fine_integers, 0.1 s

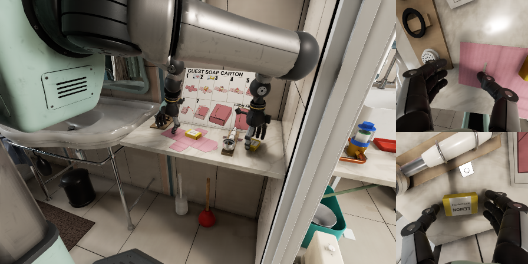R 575 -412 892, 4 -2 -100, 98 -20 5, 87, tips 0 -54 145, 23 51 146, 0 51 146, -23 51 146. L 528 -3 887, 4 24 -97, -18 -95 -25, 58, tips 0 39 145, 23 -37 147, 0 -37 146, -23 -37 146. Base. Camera -168 -498 1326, 79 37 -49, 43 -90 0
57466,-41168,89182,24003,19600,343,8708,0,-5360,14518,2303,5116,14642,0,5118,14642,-2303,5121,14641,52847,-288,88738,-28800,2755,-297,5786,0,3892,14489,2303,-3661,14661,0,-3664,14636,-2303,-3668,14629,0,0,0

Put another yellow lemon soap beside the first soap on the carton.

57434,-41120,88442,23980,19590,396,7956,0,-4860,14518,2303,4716,14642,0,4718,14642,-2303,4721,14641,50854,-122,88648,-28785,1617,-159,5824,0,3845,14515,2303,-3687,14660,0,-3691,14635,-2303,-3694,14629,-14,-1,-1
